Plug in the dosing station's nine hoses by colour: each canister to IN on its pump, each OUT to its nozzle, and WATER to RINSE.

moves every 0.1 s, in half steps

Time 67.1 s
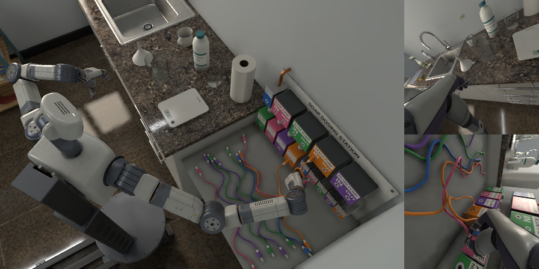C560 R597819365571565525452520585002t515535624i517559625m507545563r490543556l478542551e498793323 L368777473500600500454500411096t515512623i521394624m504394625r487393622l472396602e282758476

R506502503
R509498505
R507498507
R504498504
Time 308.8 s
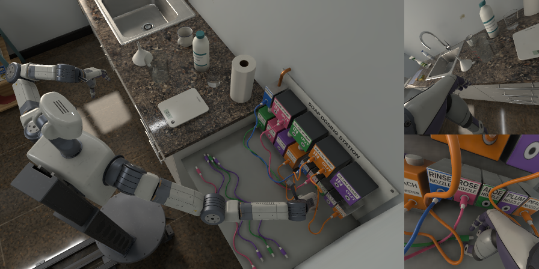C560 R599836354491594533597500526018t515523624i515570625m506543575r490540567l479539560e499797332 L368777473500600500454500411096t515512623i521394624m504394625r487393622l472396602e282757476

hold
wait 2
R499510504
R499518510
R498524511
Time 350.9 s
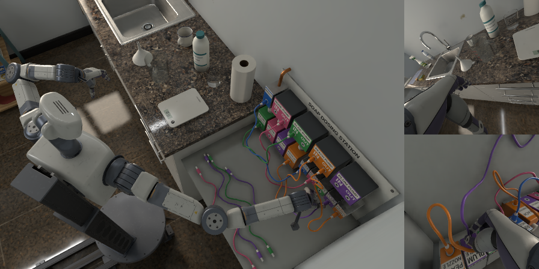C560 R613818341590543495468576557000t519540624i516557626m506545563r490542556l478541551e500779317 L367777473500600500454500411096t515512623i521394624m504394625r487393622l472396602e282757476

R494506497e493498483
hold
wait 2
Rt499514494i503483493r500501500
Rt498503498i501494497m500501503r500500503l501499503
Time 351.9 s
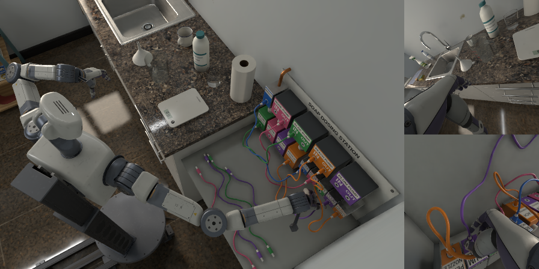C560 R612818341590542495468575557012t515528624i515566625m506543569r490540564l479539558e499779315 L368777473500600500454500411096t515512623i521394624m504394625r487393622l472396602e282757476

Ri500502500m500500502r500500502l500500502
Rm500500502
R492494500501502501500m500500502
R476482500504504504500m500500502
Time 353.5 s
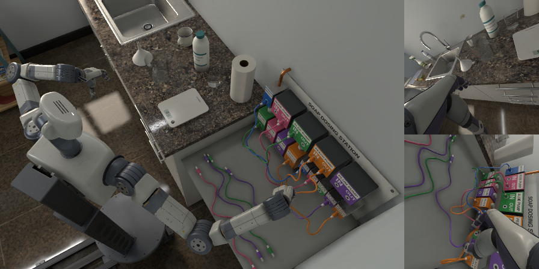C560 R570794336551584482496523597015t515526625i515569625m507543574r490540566l479539560e488794305 L368777473500600500454500411096t515512623i521394624m504394625r487393622l472396602e282757476

R439522574529534537500e493528510
R438522573529534537500
R438524573530534538500
R439522571529536537500
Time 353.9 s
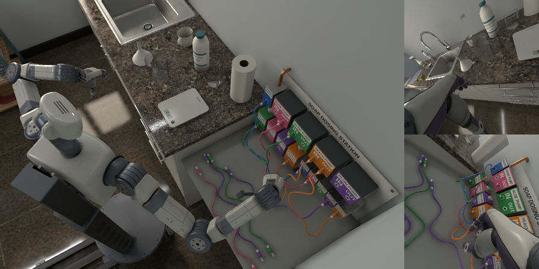C560 R557799351525596491516505599015t515526625i515569625m507543574r490540566l479539560e486800307 L368777473500600500454500411096t515512623i521394624m504394625r487393622l472396602e282757476

R439524571529536537500
R439526569529534537500
R438532563529532539500
R438540554528532541500
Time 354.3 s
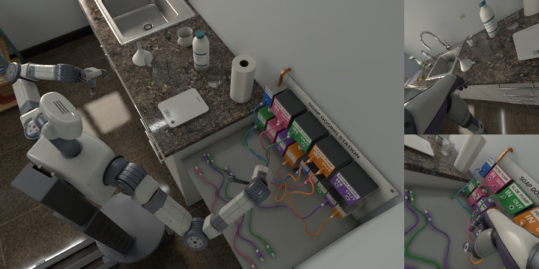C560 R544804366499600508540493591015t515526625i515569625m507543574r490540566l479539560e482810311 L368777473500600500454500411096t515512623i521394624m504394625r487393622l472396602e282757476

R438548549526530542500
R437556543525528544500
R438558539525526544500
R438562536525526544500
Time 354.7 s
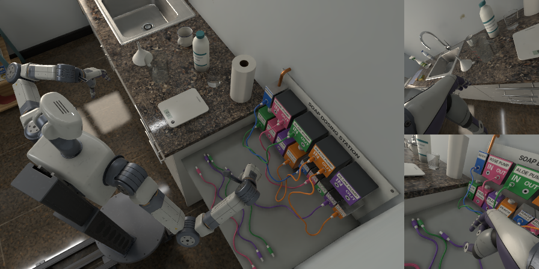C560 R530815376474592529560492580015t515526625i515569625m507543574r490540566l479539560e472823316 L368777473500600500454500411096t515512623i521394624m504394625r487393622l472396602e282757476

R438562536525526544500
R441562536522524541500
R455564532519520533500
R480568525511512521500
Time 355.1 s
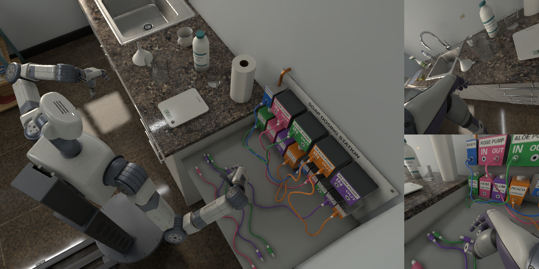C560 R518827384457576549574498567015t515526625i515569625m507543574r490540566l479539560e456835322 L368777473500600500454500411096t515512623i521394624m504394625r487393622l472396602e282757476

R498556517505506510500
R503530508
hold
hold
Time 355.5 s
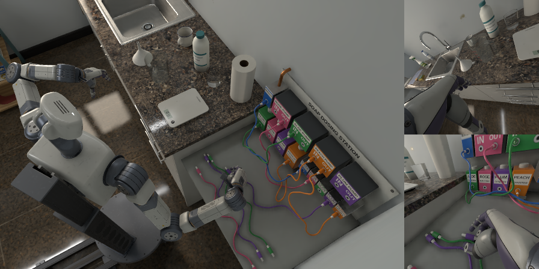C560 R518834387455573552576500565015t515526625i515569625m507543574r490540566l479539560e453838324 L368777473500600500454500411096t515512623i521394624m504394625r487393622l472396602e282757476

hold
hold
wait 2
R513510509500504500500
R525522517500506500500
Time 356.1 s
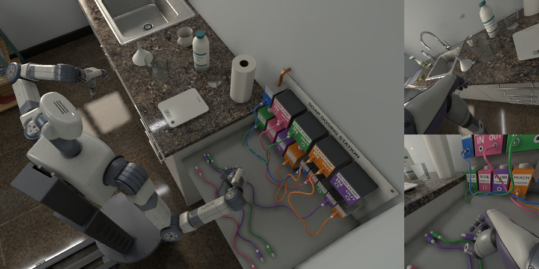C560 R518834387455573552576500565015t515526625i515569625m507543574r490540566l479539560e453838324 L368777473500600500454500411096t515512623i521394624m504394625r487393622l472396602e282757476

R522528517
R512526508500502500500
R507516507
R510506509
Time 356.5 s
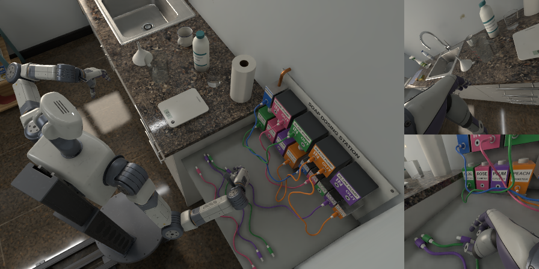C560 R522839390457573553577500563015t515526625i515569625m507543574r490540566l479539560e453838326 L368777473500600500454500411096t515512623i521394624m504394625r487393622l472396602e282757476

R515500513
R518502513
R512506508
R504508504
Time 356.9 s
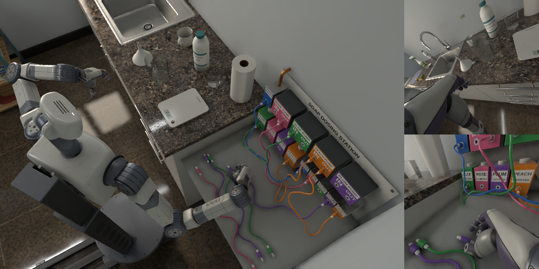C560 R525840392457573553577500563015t515526625i515569625m507543574r490540566l479539560e456837327 L368777473500600500454500411096t515512623i521394624m504394625r487393622l472396602e282757476

R500510500
R500508500
R500506500
hold
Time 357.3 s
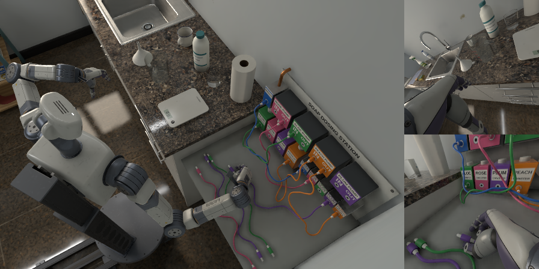C560 R525841392457573553578500563015t516526625i515569625m507543574r490540566l479539560e456838328 L368777473500600500454500411096t515512623i521394624m504394625r487393622l472396602e282757476

Rt499500499
hold
Rt498499499
Rt499501500
Rt499508499i500494499m500501499r500500499l500500499
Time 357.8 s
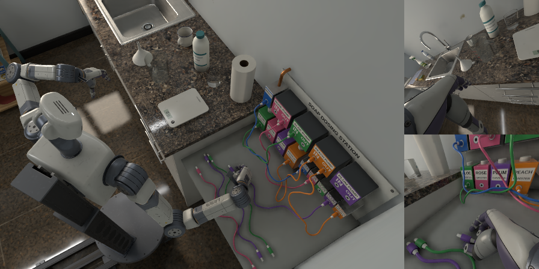C560 R525842392457573553578500563016t516525624i515568625m507543574r490540566l479539560e456838328 L368777473500600500454500411096t515512623i521394624m504394625r487393622l472396602e282757476

Rt500515497i501487497m500500497r500500497l500500497
Rt500517496i502485496l501500497
Rt499494501i500505501m500500502r500500501l500500501
Rt498489502i499509502m500500502l500500502
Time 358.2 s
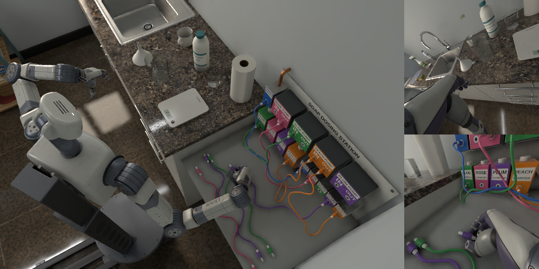C560 R525842392457573553578500563003t516534623i516561623m507543571r490540563l479539557e455838328 L368777473500600500454500411096t515512623i521394624m504394625r487393622l472396602e282757476

Rt498488502i498510502
Rt498490501i499505501m500500501r500500501
Rt498493501
hold
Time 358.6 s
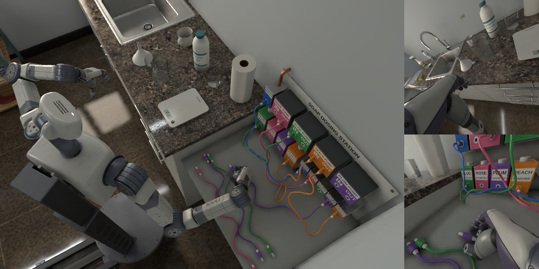C560 R525841392457573553578500563018t516523624i515569625m507543574r490540566l478539559e456838328 L368777473500600500454500411096t515512623i521394624m504394625r487393622l472396602e282757476

R500504497500506500500t499505500i500496500
R500506494500516500500t499507500i500495500
R500506494500518500500
R500506497500512500500t499507500i500494500
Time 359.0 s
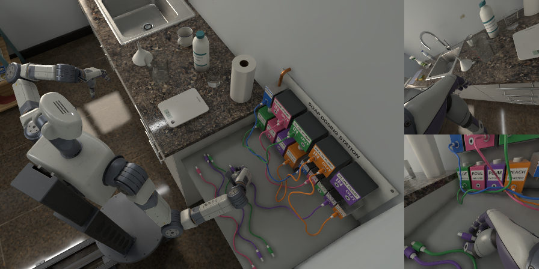C560 R525842392461573557582499557012t517527625i515566626m507543574r490540566l478539559e452839328 L367777473500600500454500411096t515512623i521394624m504394625r487393622l472396602e282757476

Rt498506500i500494500
Rt498506500i500494500
Rt498507499i500493499
Rt498508499i501493499
